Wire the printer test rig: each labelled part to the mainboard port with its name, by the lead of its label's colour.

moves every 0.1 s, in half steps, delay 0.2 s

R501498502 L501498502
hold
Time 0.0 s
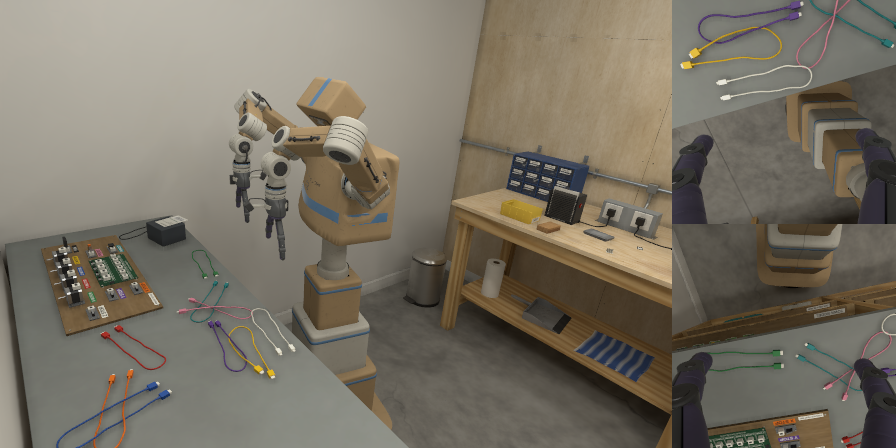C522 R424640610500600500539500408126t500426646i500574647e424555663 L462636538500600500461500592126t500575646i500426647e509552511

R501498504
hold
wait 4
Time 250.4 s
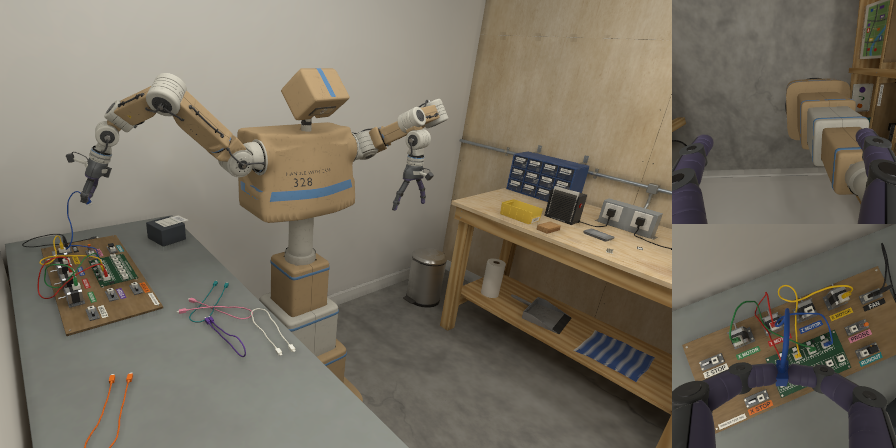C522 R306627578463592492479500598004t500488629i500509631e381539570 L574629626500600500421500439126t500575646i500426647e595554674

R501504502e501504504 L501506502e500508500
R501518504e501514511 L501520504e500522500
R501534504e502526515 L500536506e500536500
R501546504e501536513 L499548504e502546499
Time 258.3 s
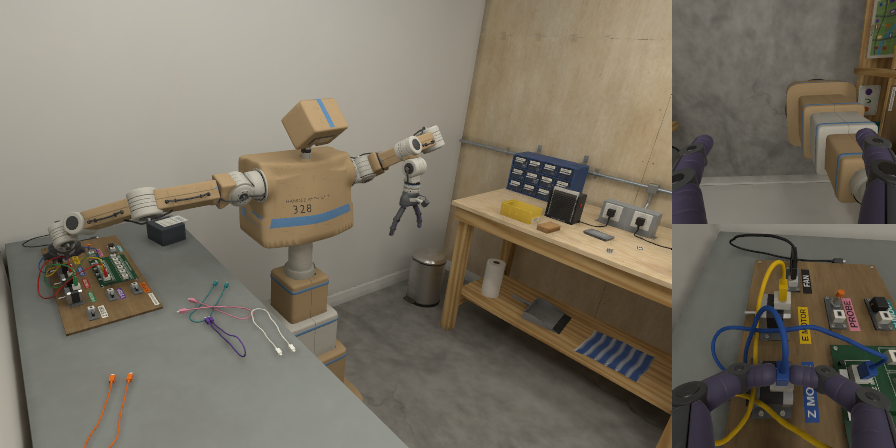C522 R274685590457566562581498558009t500486629i500511630e361619560 L574654626500600500421500439126t500575646i500426647e595579674

R514480485t500497500i500507500
R517476482t500501500i500502501
R513482489
Ri500499500
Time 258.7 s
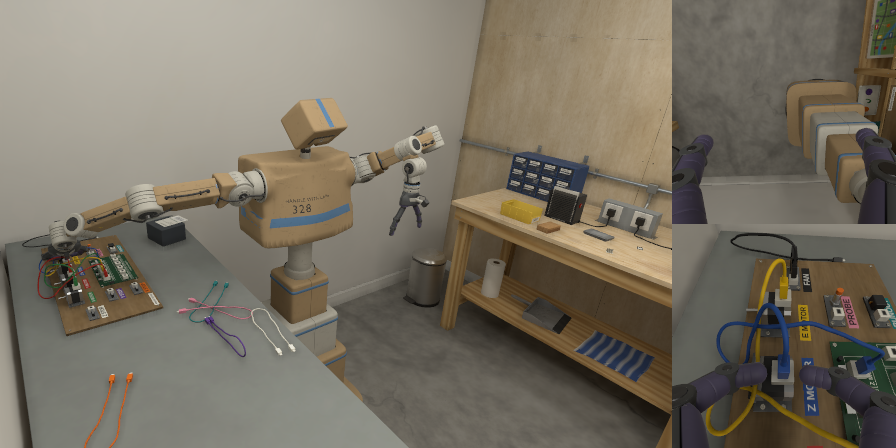C522 R276682587457566561581498558026t500478630i500521630e363615558 L574654626500600500421500439126t500575646i500426647e595579674

R500496502
hold
hold
R504490501
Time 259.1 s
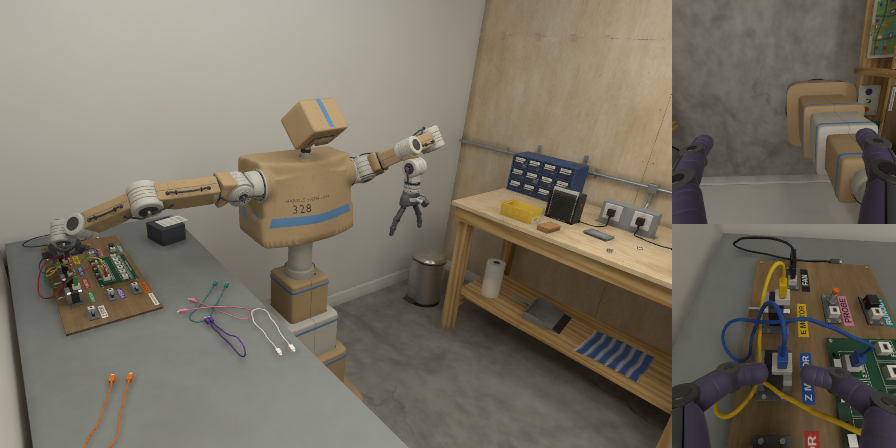C522 R277681585457566562581498558025t500479630i500521631e363614557 L574654626500600500421500439126t500575646i500426647e595579674

R506480500498500500500
R509458496
R509438496
R507418496498500500500
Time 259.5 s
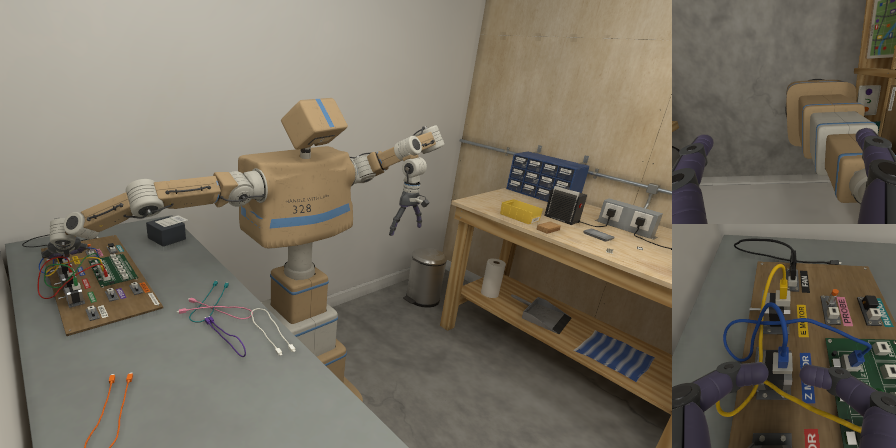C522 R277678585457567561581498558025t500479630i500521630e364610556 L574654626500600500421500439126t500575646i500426647e595579674

R507406498
R504406501
R503416503500500498500
R501438502
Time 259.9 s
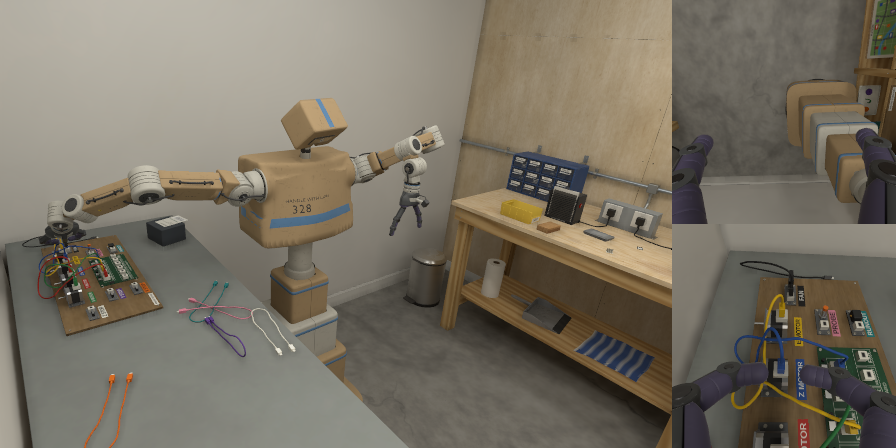C522 R279661583457567560581499559025t500479630i500521630e368597555 L574654626500600500421500439126t500575646i500426647e595579674

R501460502
R500478502
hold
hold
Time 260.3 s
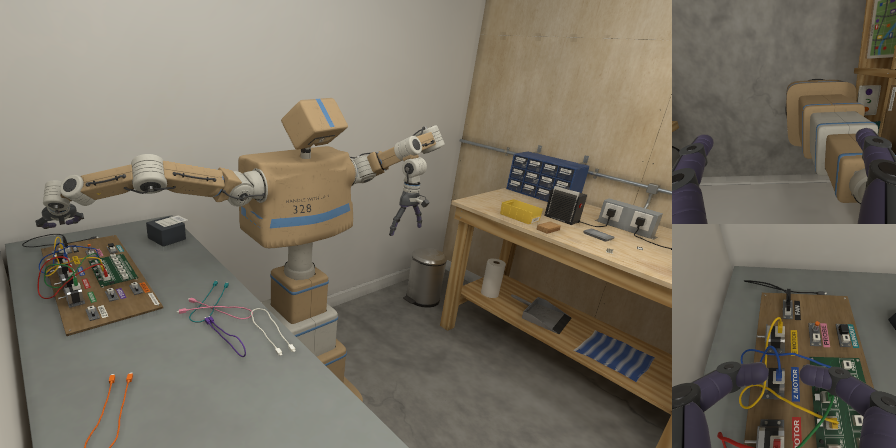C522 R279650583457567560581498559025t500479630i500521630e369593556 L574654626500600500421500439126t500575646i500426647e595579674

hold
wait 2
R503498505
hold
hold
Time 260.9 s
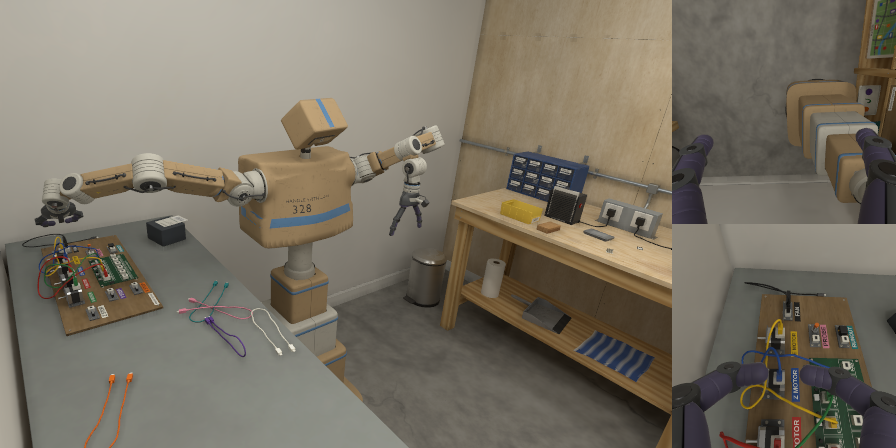C522 R279650583458567560581498559025t500479630i500521630e369593556 L574654626500600500421500439126t500575646i500426647e595579674

R500498502
hold
hold
B504505500
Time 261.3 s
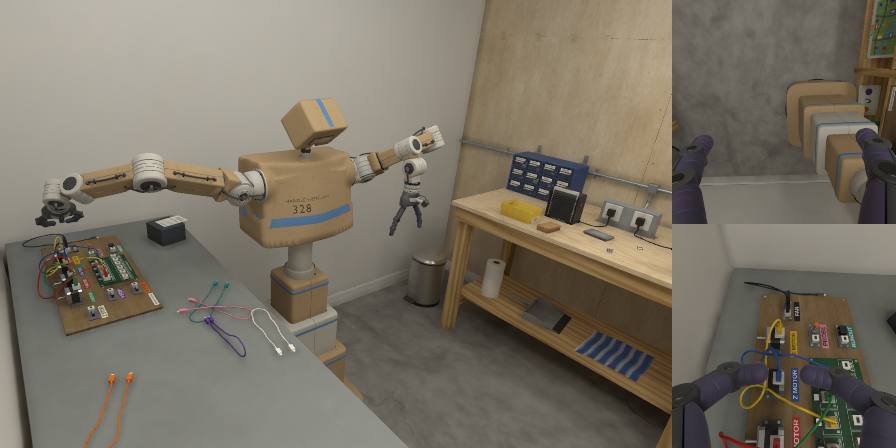C522 R279650583457567560581498559025t500479630i500521630e369593555 L574654626500600500421500439126t500575646i500426647e595579674

B512514500
B520524500
B528533499
B535541499
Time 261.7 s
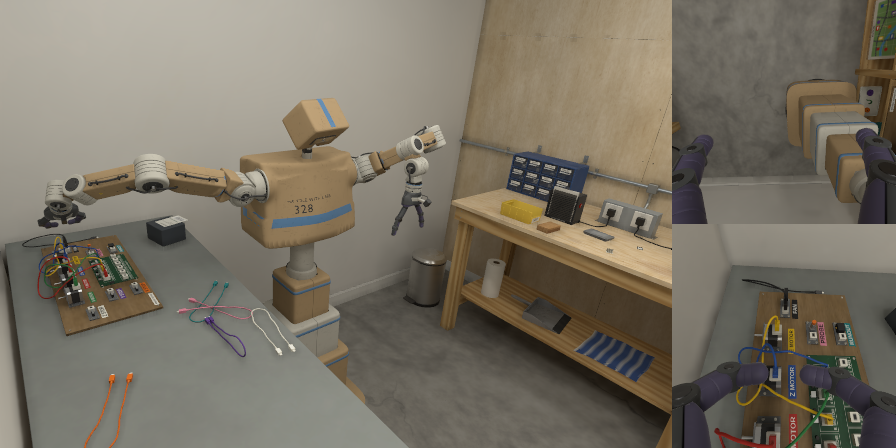C522 R285650583458568560581498559025t500479630i500521630e376592555 L580654625500600500421500439126t500575646i500426647e602579674

B539546499
B542549499
B543551499
B542550500
